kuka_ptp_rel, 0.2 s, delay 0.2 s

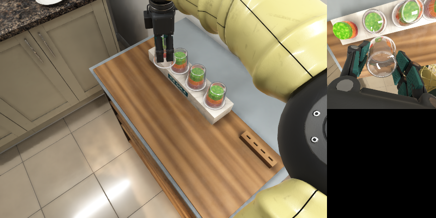R joints 133 12 48 83 -42 -73 -74, 801 12 1085, 0 0 -100, -86 -51 0, 59. Torso joints 551. Camera 360 -203 1566, 44 23 -87, 41 -91 -3

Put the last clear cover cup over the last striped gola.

PTP_REL {A1 -4.34, A2 -3.96, A3 0.11, A4 -9.63, A5 0.17, A6 -2.50, A7 -2.98}
GRIP(58.2)
